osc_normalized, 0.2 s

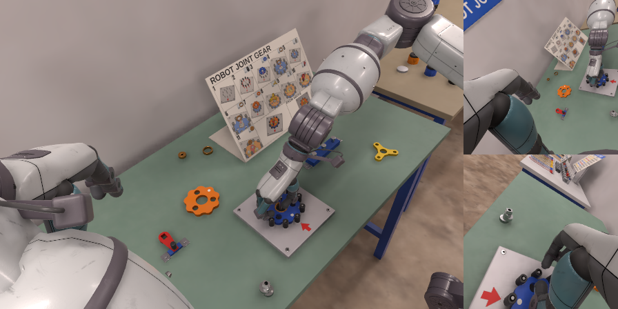R 638 158 59, 0 -1 -100, 43 90 -1, 13, tips 24 35 132, 26 82 133, 8 54 88. L 668 560 480, 0 1 -100, -61 79 0, 119, tips 21 14 152, 30 -130 154, 6 -130 154. Base. Camera 380 644 820, 45 -56 -70, -83 -55 -9

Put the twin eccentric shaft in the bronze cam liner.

[-0.089, 0.239, 0.019, 0.001, -0.008, -0.330, 0.69, 0.000, -0.017, 0.007, -0.004, 0.016, 0.008, 0.000, 0.000, 0.019, 0.000, 0.000, 0.000, 0.000, 0.000, 0.000, -1.00, 0.000, 0.000, 0.000, 0.000, 0.000, 0.000, 0.000, 0.000, 0.000, 0.000, 0.000, 0.000]
